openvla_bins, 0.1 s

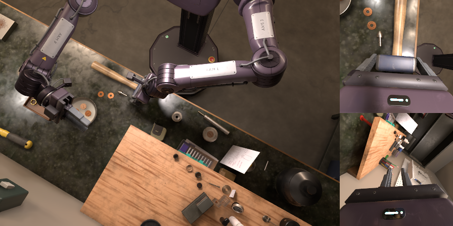R -267 39 724, 77 63 7, 50 -55 -67, 26. L -125 -98 967, -41 -6 91, 49 -86 16, 110. Camera 949, 0 -18 -98

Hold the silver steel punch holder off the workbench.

128 128 128 128 128 128 61 128 128 128 128 128 128 161
